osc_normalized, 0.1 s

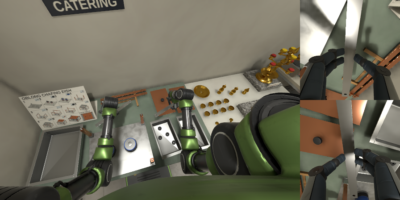R 490 -289 144, 0 -1 -100, -94 -34 1, 18, tips 0 -18 145, 12 17 146, -12 17 145. L 556 145 118, 0 -1 -100, 89 46 -1, 18, tips 0 16 144, 12 -19 146, -12 -19 146. Base. Camera 100 -17 930, 51 -13 -85, -25 -97 0

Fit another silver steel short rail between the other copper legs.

[-0.080, 0.116, 0.076, -0.003, 0.005, 0.150, 0.95, 0.000, 0.000, 0.000, 0.000, 0.000, 0.000, 0.000, 0.000, 0.000, -0.084, 0.097, 0.084, -0.002, -0.001, 0.095, 0.95, 0.000, 0.000, 0.000, 0.000, 0.000, 0.000, 0.000, 0.000, 0.000, 0.000, 0.000, 0.000]
